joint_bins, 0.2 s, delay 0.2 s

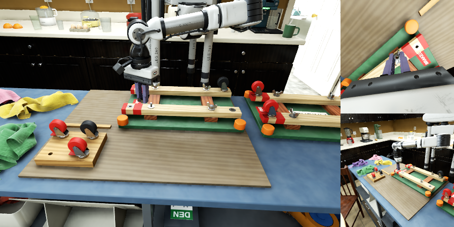R joints -19 107 94 113 76 81 -51, 599 -279 920, 1 0 -100, -66 -75 0, 15. Torso joints 613. Base. Camera 1240 -329 1263, -82 19 -54, 22 98 2

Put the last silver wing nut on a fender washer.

124 126 131 135 133 124 128 1 128 128 128 128
